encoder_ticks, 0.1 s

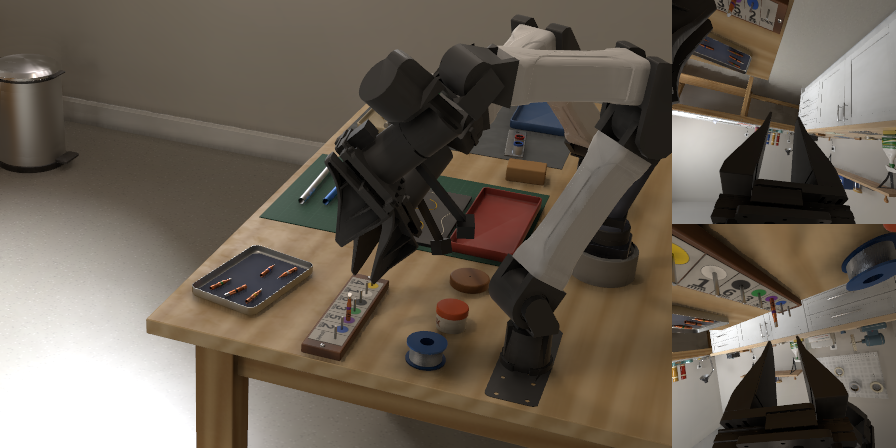R joints 69 48 61 16 91 2, 288 301 84, 31 76 -57, -92 39 2, 32. L joints -40 -31 117 54 68 -23, 281 422 200, 70 10 -71, -14 99 0, 32. Camera -92 1586 811, 28 -85 -44, -94 -34 5
2837,2592,2740,2230,3086,2073,32,1595,1695,3376,2661,2823,1783,32

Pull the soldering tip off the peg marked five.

2833,2615,2714,2235,3082,2067,32,1595,1695,3376,2661,2823,1783,32
